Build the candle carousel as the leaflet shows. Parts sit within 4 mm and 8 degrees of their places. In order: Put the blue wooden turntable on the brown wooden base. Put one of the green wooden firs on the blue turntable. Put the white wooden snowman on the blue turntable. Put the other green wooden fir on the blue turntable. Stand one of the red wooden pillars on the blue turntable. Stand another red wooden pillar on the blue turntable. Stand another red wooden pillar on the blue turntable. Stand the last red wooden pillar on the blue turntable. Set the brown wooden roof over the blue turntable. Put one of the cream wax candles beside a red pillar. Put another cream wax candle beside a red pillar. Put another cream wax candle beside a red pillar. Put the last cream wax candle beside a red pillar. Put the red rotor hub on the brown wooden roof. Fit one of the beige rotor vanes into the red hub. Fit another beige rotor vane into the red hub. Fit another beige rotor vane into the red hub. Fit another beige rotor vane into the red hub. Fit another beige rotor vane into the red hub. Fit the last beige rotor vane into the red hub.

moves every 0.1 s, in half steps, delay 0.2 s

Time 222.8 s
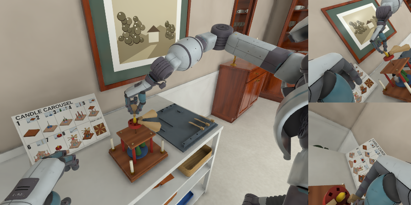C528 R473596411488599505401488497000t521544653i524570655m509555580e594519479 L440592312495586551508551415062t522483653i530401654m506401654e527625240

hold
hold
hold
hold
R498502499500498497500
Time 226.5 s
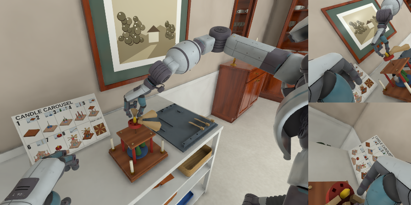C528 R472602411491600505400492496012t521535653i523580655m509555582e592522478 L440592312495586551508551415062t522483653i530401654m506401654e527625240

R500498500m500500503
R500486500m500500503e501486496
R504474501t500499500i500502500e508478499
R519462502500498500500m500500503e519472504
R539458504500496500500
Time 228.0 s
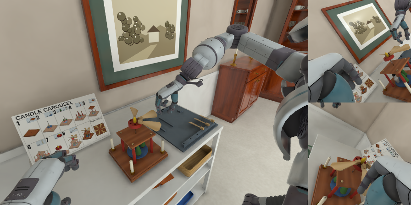C528 R515602416491600502403491478015t521534653i523583655m509555593e625520496 L440592312495586551508551415062t522483653i530401654m506401654e527625240

R596546529498482496500e598524529
R592544534500484497500e596522522
R590546540500484497500e600522517
R588544546497482498500e604518511
R587558550496484495500e601526508
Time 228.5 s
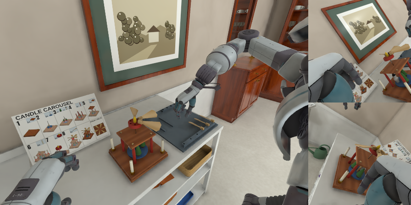C528 R540613423491600499407492463015t521534653i523583655m509555593e650527504 L440592312495586551508552415062t522483653i530401654m506401654e527625240

R578546556498484499500e609538504
R577548558500486497500e607550500
R577558558498486496500e601558496
R570552557500488497500e596560489
R563558552500490497500
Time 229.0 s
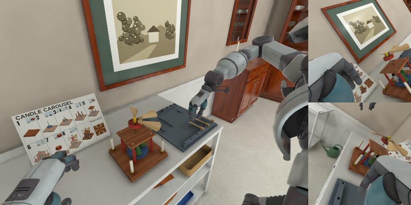C528 R562626437493600497413492451015t521534653i523583655m509555593e679537506 L440592312495586551508551415062t522483653i530401654m506401654e528625240

R552558541500492497500
R534552528498494499500
R518542516
R507532508501498498500
R502518501
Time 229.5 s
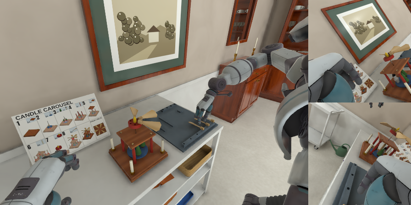C528 R576641447494600495417492444015t521534653i523583655m509555593e698549503 L441592312495586551508551415062t522483653i530401654m506401654e528625240

hold
hold
hold
hold
R500508500
R500518500500502500500
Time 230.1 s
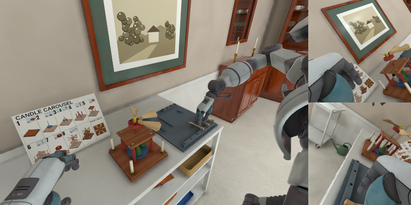C528 R576644448495600495418493444015t521534653i523583655m509555593e698550503 L440592312495586551508551415062t522483653i530401654m506401654e527625240

R502528501
R502532501e500526500
R500530500
R500522500
R500510500
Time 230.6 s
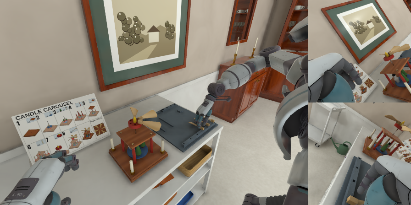C528 R576650448495600495417493444015t521534653i523583655m509555593e697553503 L440592312495586551508551415062t522483653i530401654m506401654e527625240

hold
hold
Rt500503500i500497500
Rt500505500i500496500
Ri500496500
Rt500504500i501495500
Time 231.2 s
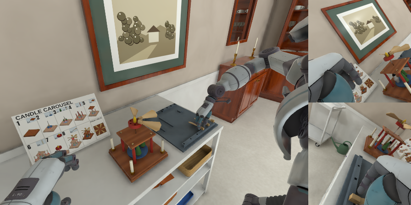C528 R576652448495600495417493444014t521534653i523582655m509555593e696555503 L440592312495586551508551415062t522483653i530401654m506401654e527625240

Rt500504500i501495500
Rt500504500i501495500
Rt500504500i500495500
Rt500504500i500496500
Rt499504500i500495500
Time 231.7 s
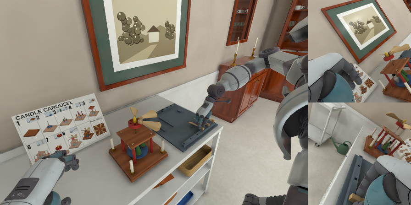C528 R576652448495600495417493444003t522541653i524575655m509555593e696555503 L440592312495586551508551415062t522483653i530401654m506401654e527625240

Rt500502499i501497499
Rt500507497i501492497m500500497
Rt501512496i502488495m500499496
Rt501513496i502487496
Ri502487496m500500496
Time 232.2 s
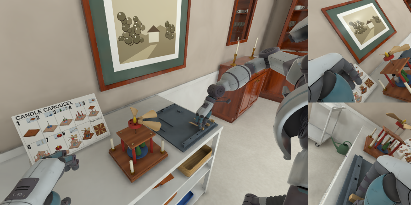C528 R576652448495600495417493444000t521543653i524572655m509555593e696555503 L440592312495586551508551415062t522483653i530401654m506401654e527625240

Rm500500496
Rm500500496
Rm500500496
R500494500
R500482500m500500496
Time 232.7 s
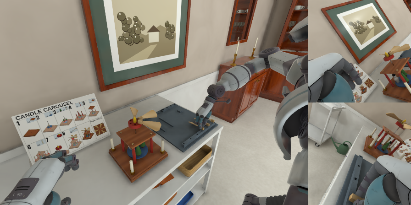C528 R576652448495600495417493444000t521544653i524571655m509554586e696555503 L440592312495586551508551415062t522483653i530401654m506401654e527625240

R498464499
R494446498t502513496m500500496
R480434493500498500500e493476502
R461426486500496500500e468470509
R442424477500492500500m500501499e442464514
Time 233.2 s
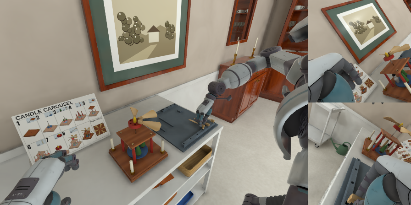C528 R576645448495600495417493444000t521544653i524571655m509554581e698553503 L440592312495586551508551415062t522483653i530401654m506401654e527625240

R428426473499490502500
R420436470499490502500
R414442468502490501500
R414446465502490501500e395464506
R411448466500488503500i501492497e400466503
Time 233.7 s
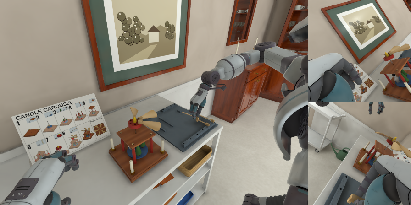C528 R560626442494600495421492439000t522547652i525568654m509555579e683545506 L440592312495586551508551414062t522483653i530401654m506401654e527625239

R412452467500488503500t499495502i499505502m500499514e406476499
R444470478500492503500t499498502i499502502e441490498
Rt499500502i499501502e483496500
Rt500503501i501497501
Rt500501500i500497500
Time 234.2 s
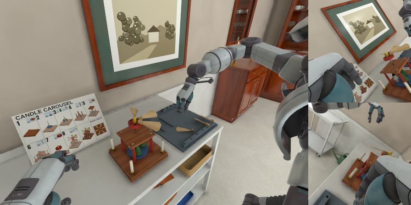C528 R539614434494600495428492431000t522547653i525568655m509554589e658538507 L440593311495586551508551414062t522483653i530401654m506401654e527625239

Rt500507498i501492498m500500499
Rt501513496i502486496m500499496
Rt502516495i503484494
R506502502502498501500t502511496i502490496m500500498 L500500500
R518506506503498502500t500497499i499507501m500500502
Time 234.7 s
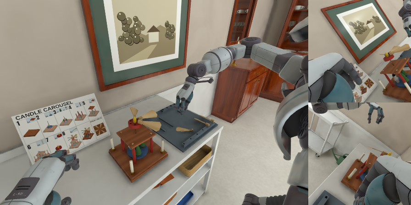C528 R540613434493600495428492432000t521550653i525565655m509554591e659538507 L440592312495586551508551415062t522483653i530401654m506401654e527625240

R532522511507492508500t500485500i498516501m500501504
R542538514515486514500t500482500i498520501
R548550513518482519500i499513499
R546550512520480520500e556520502
R546550512520478523500t500498500e558524499
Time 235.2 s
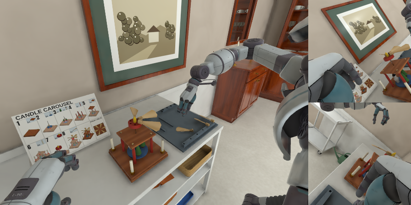C528 R545618436488599501432492427006t521539653i524578656m509554592e665541507 L440592312495586551508551415062t522483653i530401654m506401654e527625240

R544548511519476524500i499500500e558528496
R543550512518478526500t500501500i499499500e562530494
R542550514518478526500e568534493
R542548514515478526500e568536489
R544556515514478525500e567532488
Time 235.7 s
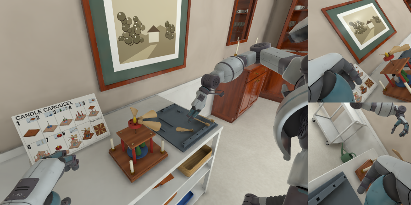C528 R556631440465593513449494414016t521533653i523583655m509555593e681548506 L440592312495586551508551415062t522483653i530401654m506401654e527625239

R541560516514478525500
R538560516510480523500
R524552515506488515500
R504536511504494508500
R495520504
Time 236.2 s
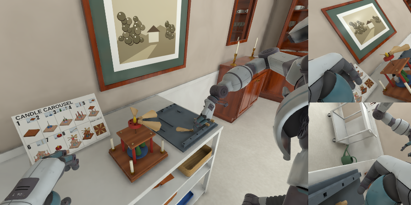C528 R566645444442580515469495405015t521534653i523582655m509555593e697557503 L440592312495586551508551415062t522483653i530401654m506401654e527625239

hold
hold
hold
hold
hold
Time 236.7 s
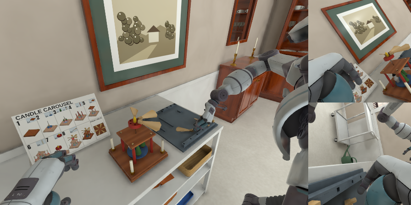C528 R566650445439578515471496404015t521534653i523582655m509555593e698559503 L440592312495586551508551415062t522483653i530401654m506401654e527625239

R495510504499500502500
R490520507499498502500
R483528510497498500500
R478532509497498500500
R480530507e474516505
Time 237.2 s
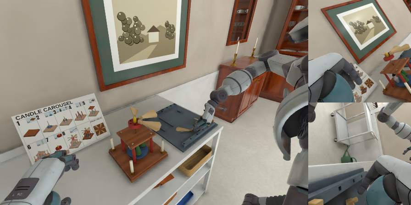C528 R565652445438578514472495404015t521534653i523582655m509555593e697560503 L440592312495586551508551415062t522483653i530401654m506401654e527625239

R485522504e476506505
R493510502
hold
R500500500t500500501
Rt500502500i500497500
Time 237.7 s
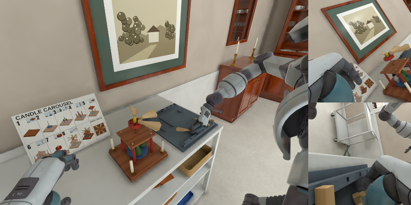C528 R561658447438578513473494404014t521534653i523582655m509555593e691563504 L440592312495586551508551415062t522483653i530401654m506401654e527625240

Rt500504500i500495500
Rt500505500
Ri501495500
Rt500504500i500495500
Rt500504500i500495500
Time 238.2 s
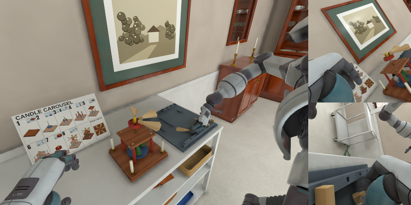C528 R561658447438578513473494404009t521537653i523578655m509555593e691563504 L440592312495586551508551415062t522483653i530401654m506401654e527625240

Rt500504500i500495500
Rt500504500i500495500
Rt500504500i501494500
Rt501504498i501495498m500500499
Rt501509497i501491496m500500496
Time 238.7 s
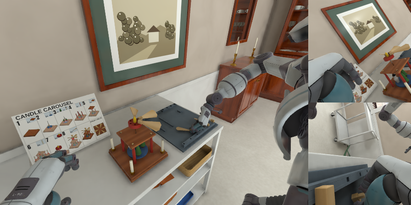C528 R561658447438578513473494404002t521541653i524572655m509555593e691563504 L440592312495586551508551415062t522483653i530401654m506401654e527625240

Rt502514495i502487494
Ri502488496m500500496
Rm500500496
Rm500500496
Rm500500496
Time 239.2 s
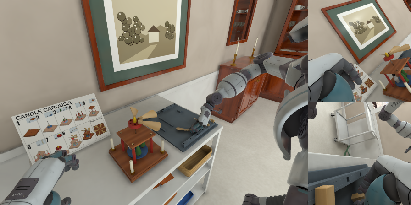C528 R561658447438578513473494404000t521543653i524570654m509555589e691563504 L440592312495586551508551415062t522483653i530401654m506401654e527625240

hold
R500494500m500500496
R500482500
R500464500m500500496
R499446502
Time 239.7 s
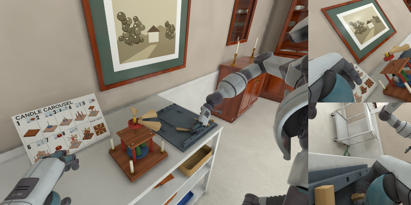C528 R561657447438578513473494404000t521543653i524570655m509555583e691563504 L440592312495586551508551415062t522483653i530401654m506401654e527625240

R498442503498502496500m500501498e506468499
R496450502495508484500e491458506
R493464502492514474500e471456508
R492474504490516470500
R492480504488516469500
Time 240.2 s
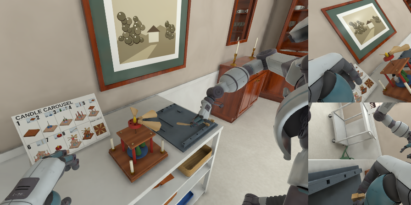C528 R561645447442581513470494405000t521543653i524570655m509556579e693557504 L441592312495586551508551415062t522483653i530401654m506401654e527625240

R493482502488516469500
R493484502487516468500
R492486504486516469500
R492486507484516471500e460480503
R492488507483516470500e462478504
